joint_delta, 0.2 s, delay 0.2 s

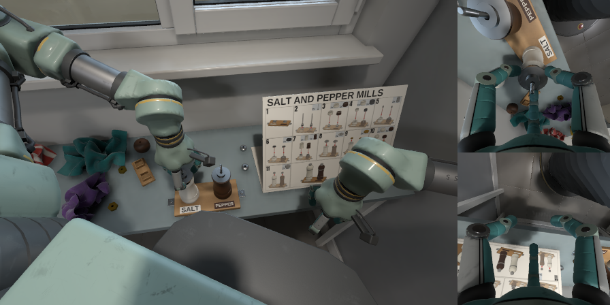R joints 80 35 -95 128 -137 105 143, 365 -122 88, 0 0 -100, -15 99 0, 63, tips 0 -40 147, 34 20 147, -34 20 146. L joints 111 55 -125 142 -120 83 -92, 319 249 137, 0 0 -100, -89 -46 0, 46, tips 0 29 147, 27 -16 147, -28 -16 146. Torso joints 364. Base. Head 21 52. Camera 95 28 611, 57 22 -79, 37 -93 0

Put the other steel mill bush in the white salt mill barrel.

Rt500499500i500500500m500500500 L481499494498477491511485t500491497i487508495m513507495 B500500500
